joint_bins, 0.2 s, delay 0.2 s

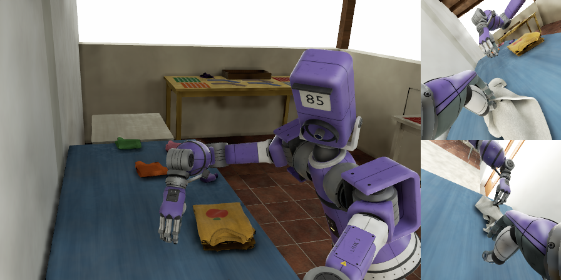R joints 95 46 -58 108 83 -71 -10, 506 -87 932, 0 0 -100, 42 91 0, 32, tips 15 23 124, 21 70 126, 4 70 125, -12 71 121. L joints 102 42 -73 60 129 -72 -81, 594 166 884, 2 -29 -96, -5 96 -29, 0, tips 16 -44 123, 22 -58 126, 4 -54 124, -13 -51 122. Torso joints 374. Base. Camera 696 855 1560, -27 -91 -32, -96 27 5

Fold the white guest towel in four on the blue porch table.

128 128 128 128 128 128 128 85 128 128 128 128 128 128 128 128 128 128 128 128 135 133 130 141 123 131 147 0 128 128 128 128 128 128 128 128 128 128 128 128 128 128 128 128
